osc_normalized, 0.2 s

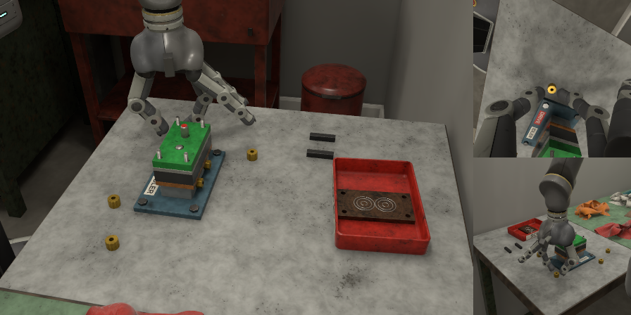R 442 126 38, 0 0 -100, 89 46 0, 20, tips 0 -25 175, 30 120 161, 0 19 177, -30 122 159. Base. Camera 780 -533 512, -26 75 -60, 95 31 -3

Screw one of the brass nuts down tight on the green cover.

[-0.002, 0.001, -0.036, 0.000, 0.000, 0.000, 0.67, 0.000, 0.000, 0.000, 0.000, 0.001, 0.004, 0.000, 0.000, 0.000, 0.000, 0.000, 0.000, 0.000, 0.000, 0.000]
